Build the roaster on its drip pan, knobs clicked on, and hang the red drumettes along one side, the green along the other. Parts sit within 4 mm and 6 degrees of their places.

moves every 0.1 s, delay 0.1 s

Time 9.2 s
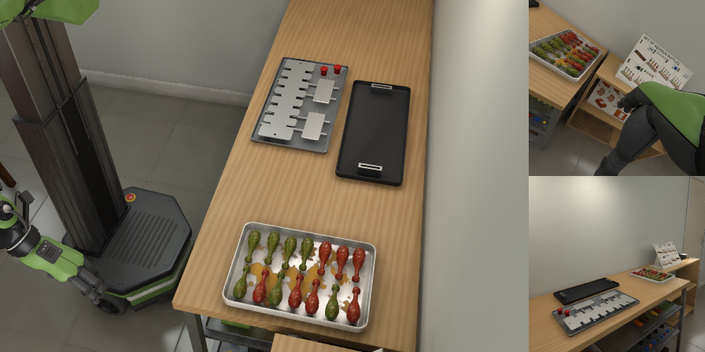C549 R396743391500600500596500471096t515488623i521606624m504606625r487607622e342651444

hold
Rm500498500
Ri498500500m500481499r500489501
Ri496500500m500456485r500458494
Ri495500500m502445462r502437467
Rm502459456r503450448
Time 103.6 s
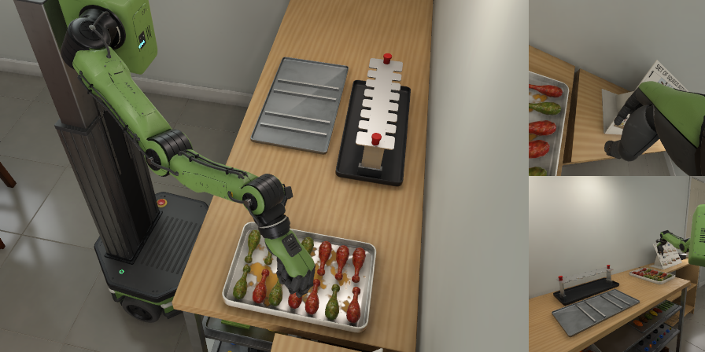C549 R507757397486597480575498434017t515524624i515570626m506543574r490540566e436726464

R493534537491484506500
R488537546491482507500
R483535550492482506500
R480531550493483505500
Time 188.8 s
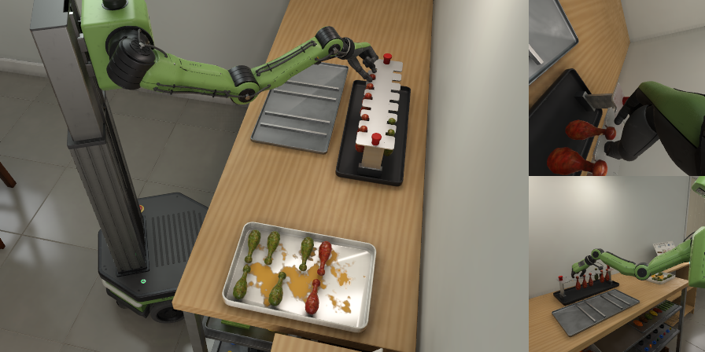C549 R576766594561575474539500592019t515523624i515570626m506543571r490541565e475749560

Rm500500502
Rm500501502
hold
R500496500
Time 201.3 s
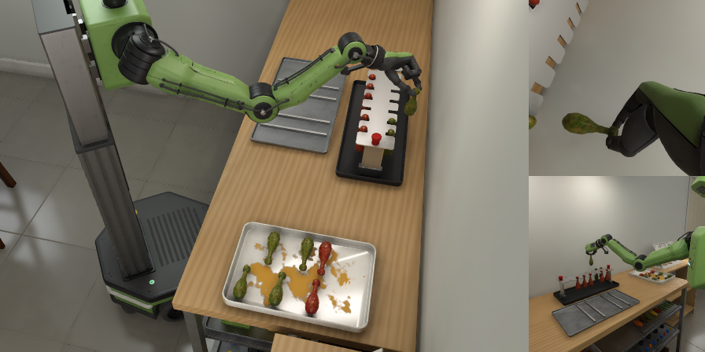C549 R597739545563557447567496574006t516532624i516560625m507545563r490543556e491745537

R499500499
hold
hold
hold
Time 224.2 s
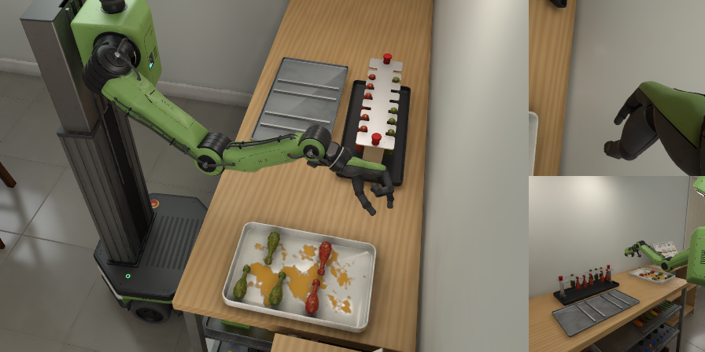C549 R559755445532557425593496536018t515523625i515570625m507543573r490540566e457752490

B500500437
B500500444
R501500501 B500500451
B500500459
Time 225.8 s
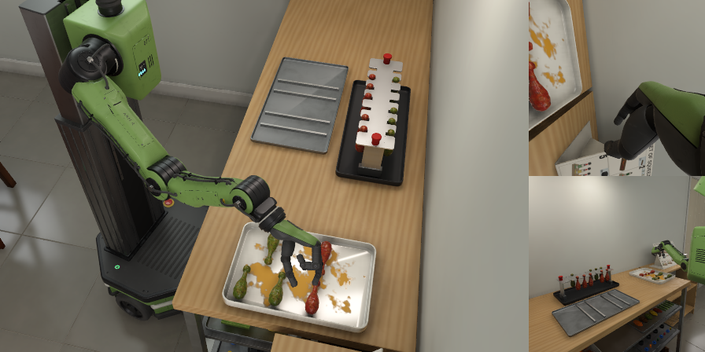C549 R514761404505567426600495503017t515524625i515569625m507543573r490540566e430755473

R487531534521510499500
R485532538523512499500
R484530538522513500500
R485525534520512501500
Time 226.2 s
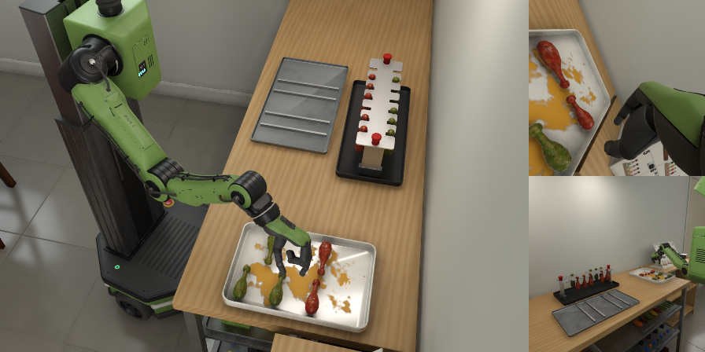C549 R508773418497585447599495487017t515524625i515569625m507543573r490540566e428761476

R487519527515510501500
R491513519510507501500
R495506510506504501500
hold
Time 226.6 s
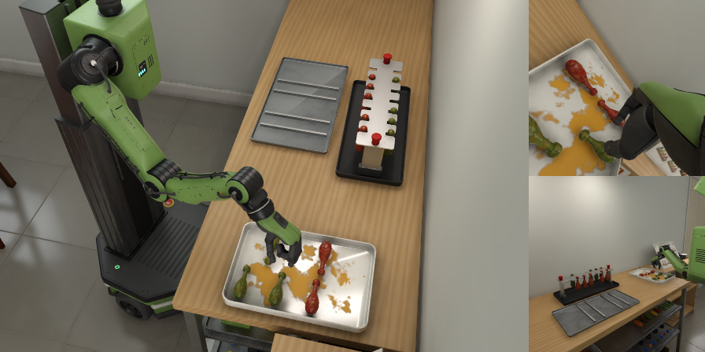C549 R503781429490593466596500473017t515524625i515569625m507543573r490540566e426766481

R500500500500500500500
hold
R500502500
R501511500
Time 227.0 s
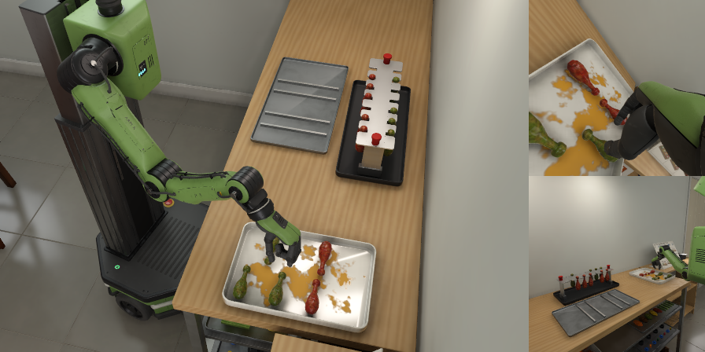C549 R503781429490594466596500472017t515524625i515569625m507543573r490540566e426766481

R502522500
R503531500
R502533500500500499500
R501529501
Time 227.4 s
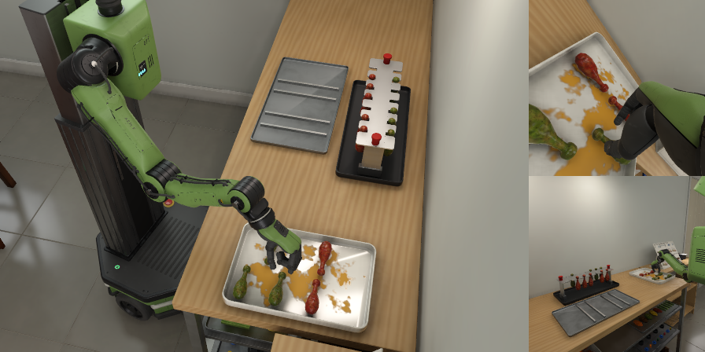C549 R504793429490594467596500473017t515524625i515569625m507543573r490540566e424769483

R500520501500500500500
R500510501
hold
hold
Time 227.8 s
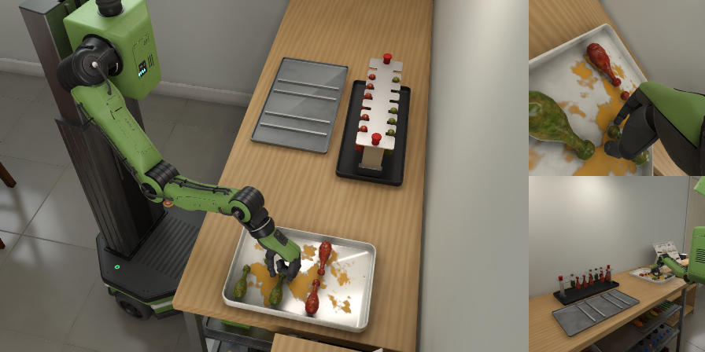C549 R503799429491594467596500473017t515524625i515569625m507543573r490540566e423770483

R501500500500500500500t500505500i500496500
Ri500495500
Rt500506500i500495500
Rt500505500i500494500
Rt500505500i500494500
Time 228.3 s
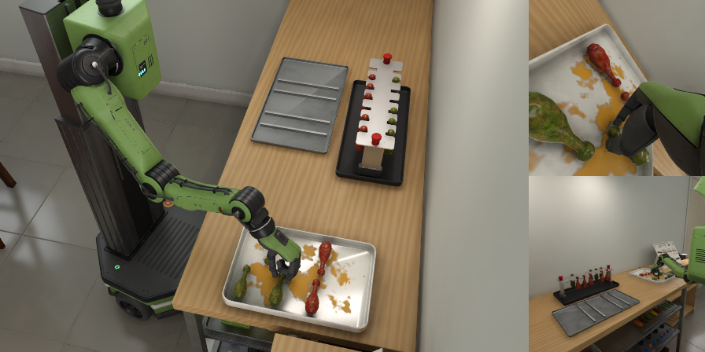C549 R504799429491594467596500473008t515530625i515564626m507543573r490540566e423770483

Rt500505500i501494500
Rt501504498i501495498r500500499
Rt501505498m500501498r500500497
Rm500500497
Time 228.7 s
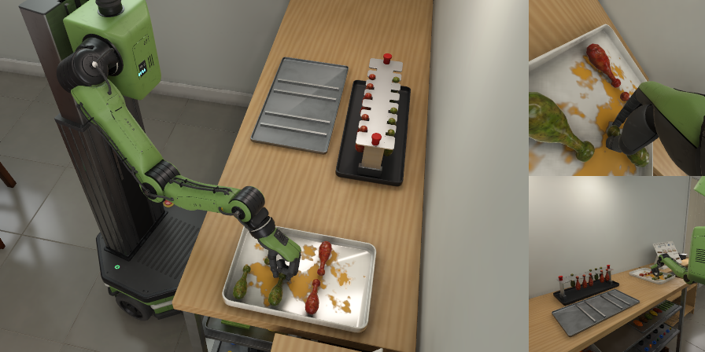C549 R504799429491594467596500473007t515531624i516562625m507543573r490540565e423770483

Rm500500497r500500497
R500499500t500504499m500500497r500501498
R500492500
R500484499499500500500
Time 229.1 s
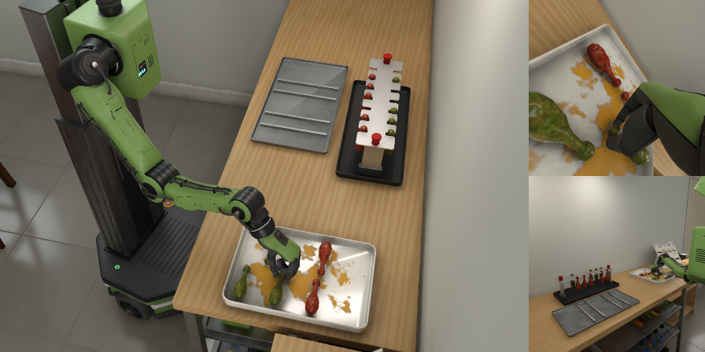C549 R504798429490594467596500473007t515531624i516562625m507544569r490541562e423770483

R499479497
R498478494498500500500
R497478491498500501500
R497480489498500501500
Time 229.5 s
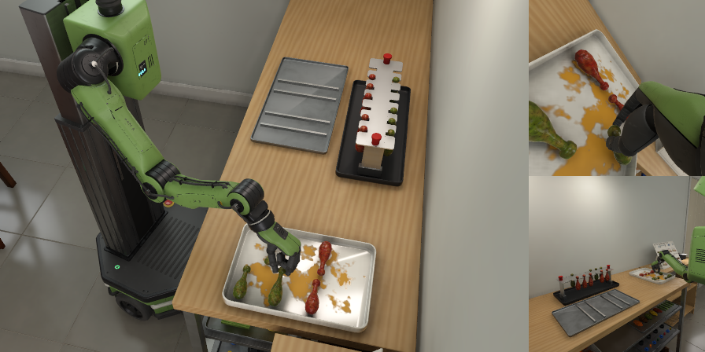C549 R503788427490593464596500473007t515531624i516562625m507544569r490541562e424767481

R497483488497500501500
R497486489
R498491493
R498497497499500500500
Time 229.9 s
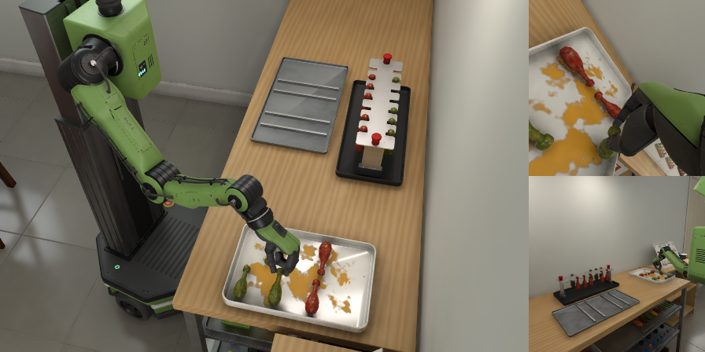C549 R502783423489592462596500473007t515531624i516562625m507544569r490541562e425765479

R499500499
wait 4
R499500500
hold
hold
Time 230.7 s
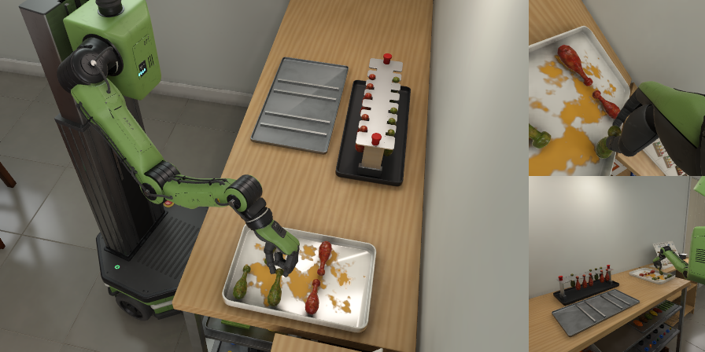C549 R502783422489591461596500473007t515531624i516562625m507544569r490541562e425765478

hold
Rt501508498i501492498m500500499r500500498
R500498500t501513496i501488496m500500497r500500497
R500489500i502488496
R500478498500501500500m500500497r500501497
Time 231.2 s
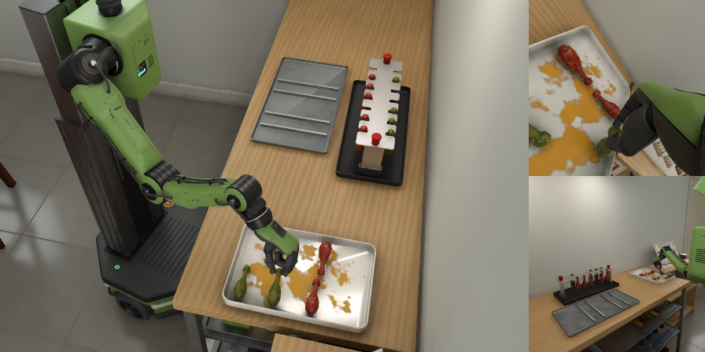C549 R502782422489592461596500473006t515532624i515561625m507544567r490541559e425765478

R498468488502507498500m500500497
R495463475505514496500r500501498
R490464461507521493500
R485469451508526490500m500501499r500501499
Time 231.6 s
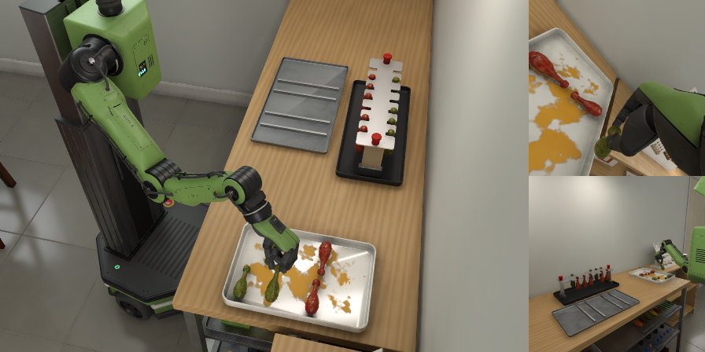C549 R500768415488594467591498459005t515532624i516561625m507544564r490542557e428758473

R480471448509529488500
R478471450509529488500t502514496i502487496
R475470451508529487500t502517495i502485495
R472471453508529486500t502520493i502482493
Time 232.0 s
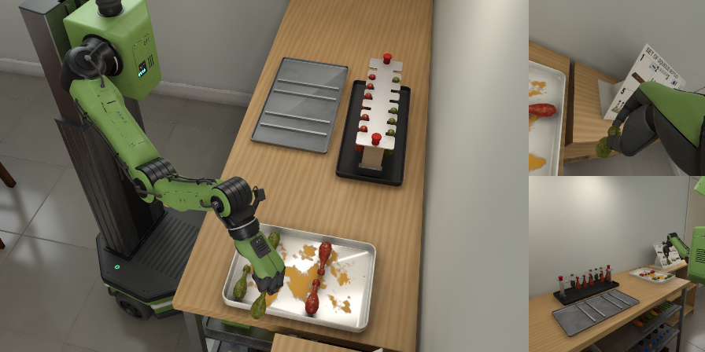C549 R492756394494599485565492425006t515532624i516561625m507545563r490543556e427744461

R468472456508529486500t502517494i502483494m500500499
R467473459508528486500t502518493i503481493
R467475463507526486500t502516494i503483494
R469478468506523487500t501511497i502488497r500500499
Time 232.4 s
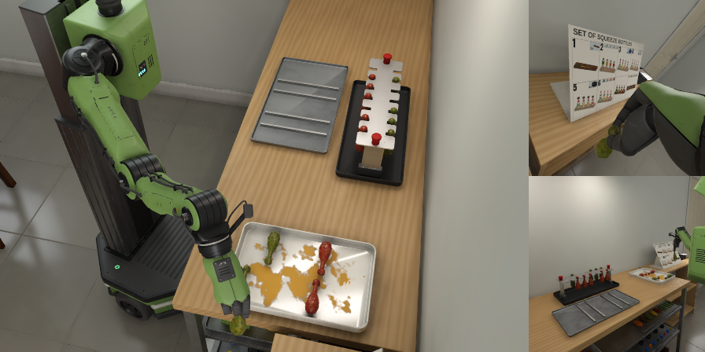C549 R478743374514599497522494403005t515533624i515561625m507545562r490543556e422727450

R474484476505518490500
R481489484503513493500
R490494492501507496500
hold
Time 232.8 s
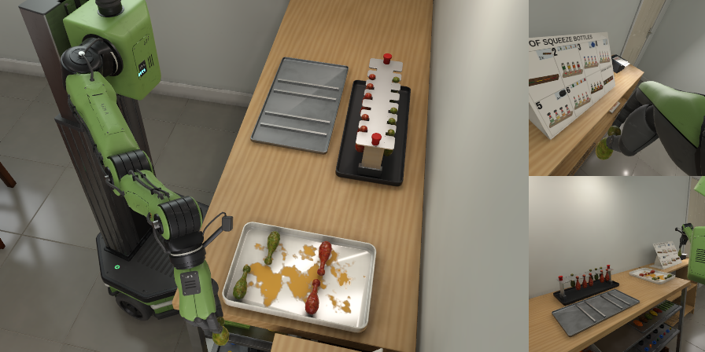C549 R471738366525597499502498400006t515532624i516561626m507545562r490543555e418721447

hold
hold
hold
B500500504
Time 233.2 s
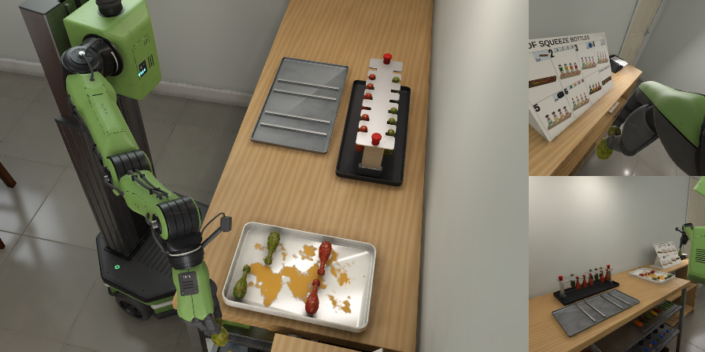C549 R471738366525597498502498400006t515532624i516561626m507545562r490543555e418721447

B500500512
B500500522
R502500502 B500500531
B500500539
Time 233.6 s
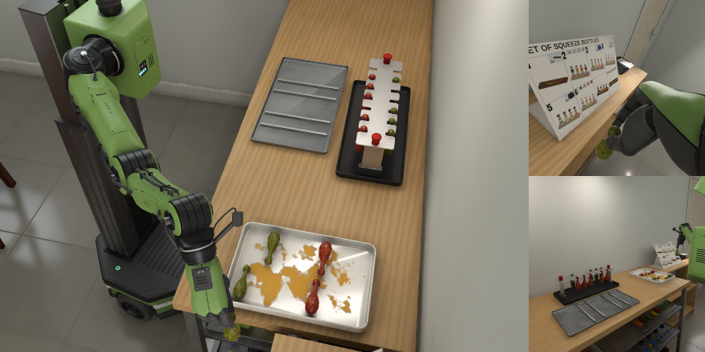C549 R479738370525597499506498400006t515532624i516561626m507545562r490543555e422721448

B500500546
B500500554
R501499501 B500500560
B500500566
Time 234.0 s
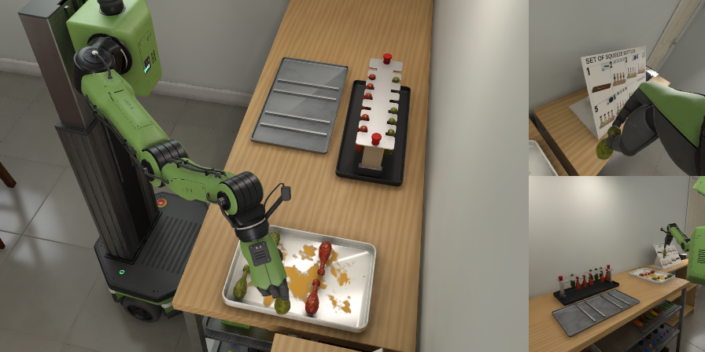C549 R511738390524597504523498403006t515532624i516561626m507545562r490543555e442721457

B500500571
B500500576
R500500501 B500500579
B500500581
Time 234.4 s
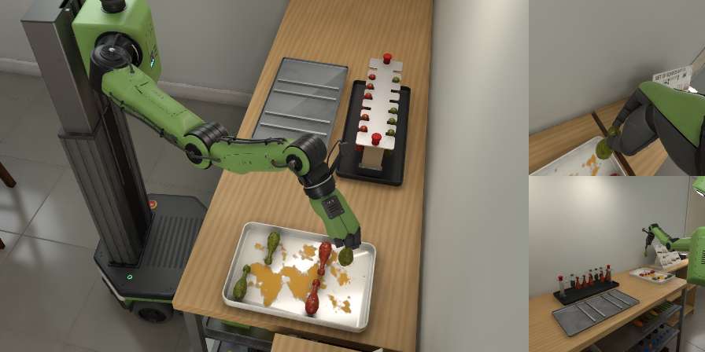C549 R543738418523597508541498409006t515532624i516561626m507545562r490543555e460721469

B500500583
R500499501 B500500584
B500500583
B500500582
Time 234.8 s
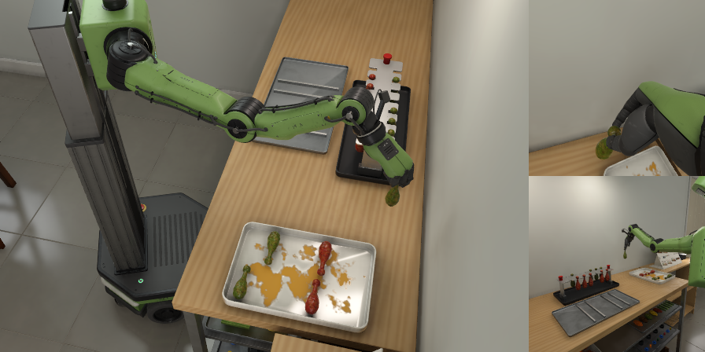C549 R574738463521597514562498422006t515532624i516561626m507545562r490543555e481722491

B500500580
B500500576
B500500572
B500500567
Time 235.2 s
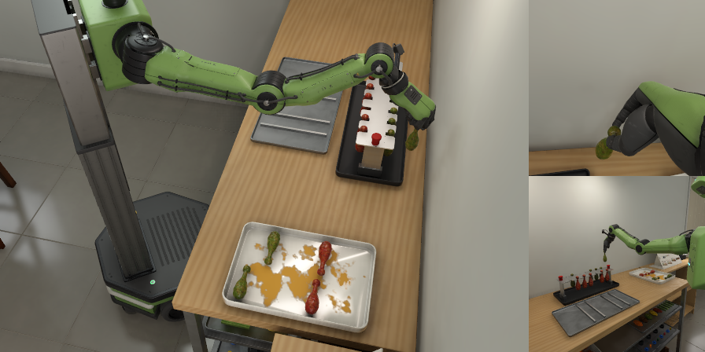C549 R594738516516597518580498440006t515532624i516561626m507545562r490543555e498722523

B500500561
R500499499 B500500554
B500500547
B500500539
